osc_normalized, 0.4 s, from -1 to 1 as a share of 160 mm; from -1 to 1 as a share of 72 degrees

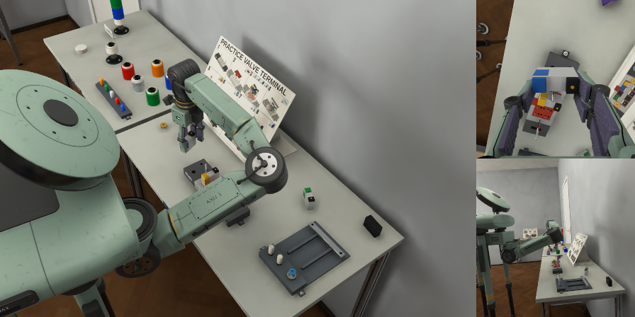R 507 320 159, 1 1 -100, 89 46 1, 53. Base. Camera 152 -645 1115, 33 62 -71, 88 -47 1

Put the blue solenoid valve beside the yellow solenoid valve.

[0.167, -0.606, -0.099, 0.001, 0.007, -0.241, 0.29, 0.000, 0.000, 0.000]
